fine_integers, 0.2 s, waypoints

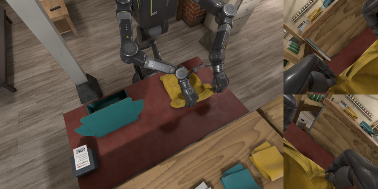R 646 -90 112, 15 2 -99, 98 11 15, 0, tips 14 40 125, 22 49 125, 3 50 125, -13 47 121, -28 49 109. L 646 97 112, 15 -2 -99, -98 14 -15, 0, tips 14 -41 125, 21 -52 126, 4 -50 125, -13 -47 122, -28 -49 109. Base. Camera 874 -498 932, -45 17 -88, 44 90 -5
64641,-9008,11243,20267,22623,1684,0,1379,3997,12477,2193,4933,12538,289,4964,12538,-1266,4684,12150,-2757,4895,10916,64622,9735,11206,-19907,22945,-1709,0,1408,-4117,12465,2113,-5195,12594,367,-5040,12469,-1254,-4736,12190,-2783,-4907,10920,0,0,0

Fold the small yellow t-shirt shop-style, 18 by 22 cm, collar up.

66906,-8998,9408,20261,22488,1771,0,1997,7598,10564,1829,2859,11516,484,3939,11978,-1268,4687,12152,-2748,4969,10915,66890,9743,9471,-19843,22872,-1858,0,2012,-7686,10550,1880,-3131,11623,503,-4190,12050,-1253,-4804,12188,-2773,-4980,10919,-12,4,0
